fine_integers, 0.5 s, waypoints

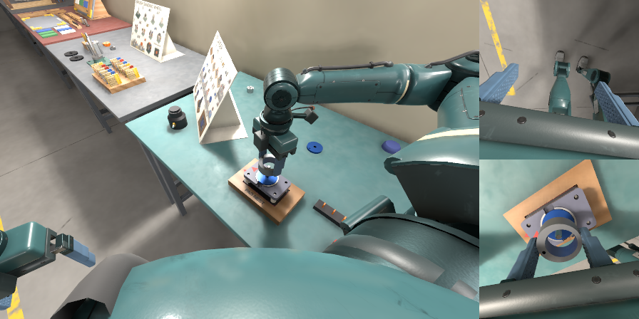R 354 -279 134, -1 -1 -100, -100 2 1, 57. L 318 200 153, -1 0 -100, 0 -100 0, 110. Base. Head -30 48. Camera 98 -39 528, 58 -33 -74, -50 -87 0
35415,-27948,13396,21815,-22343,19,5733,31797,20041,15348,-31399,-20,127,11000,0,0,0,-5237,8383

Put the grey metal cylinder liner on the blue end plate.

35426,-27887,12230,21928,-22247,40,4742,31791,20047,15360,-31426,-20,-8,11000,56,14,3,-5235,8381
